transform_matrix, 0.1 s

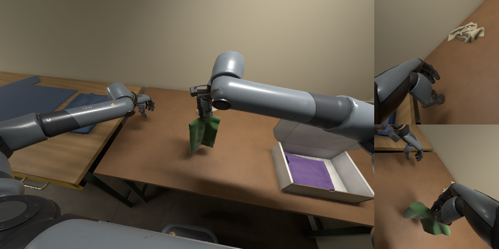R 504 3 252, -20 -8 -98, 89 40 -22, 0, tips 16 36 124, 24 52 125, 6 52 125, -13 48 121. L 628 304 116, 4 -1 -100, -98 20 -4, 40, tips 17 -19 123, 26 -75 125, 6 -75 125, -15 -75 121. Base. Head 9 49. Camera 128 12 627, 65 10 -75, 15 -99 0
right matrix: -0.405 0.891 -0.205 0.504 0.914 0.398 -0.076 0.003 0.014 -0.218 -0.976 0.252; gripper: 0.000; thumb: 0.016 0.036 0.124; index: 0.024 0.052 0.125; middle: 0.006 0.052 0.125; ring: -0.013 0.048 0.121
left matrix: -0.203 -0.978 0.037 0.628 -0.979 0.203 -0.011 0.304 0.003 -0.039 -0.999 0.116; gripper: 0.040; thumb: 0.017 -0.019 0.123; index: 0.026 -0.075 0.125; middle: 0.006 -0.075 0.125; ring: -0.015 -0.075 0.121
base: 0.000 0.000 0.000
head: 0.151 0.852

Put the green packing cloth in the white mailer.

right matrix: -0.257 0.934 -0.248 0.503 0.966 0.253 -0.045 -0.003 0.020 -0.251 -0.968 0.252; thumb: 0.018 0.056 0.117; index: 0.023 0.041 0.120; middle: 0.006 0.046 0.122; ring: -0.012 0.048 0.121
left matrix: -0.203 -0.978 0.038 0.628 -0.979 0.203 -0.011 0.304 0.003 -0.039 -0.999 0.117; thumb: 0.017 -0.018 0.123; middle: 0.006 -0.075 0.124
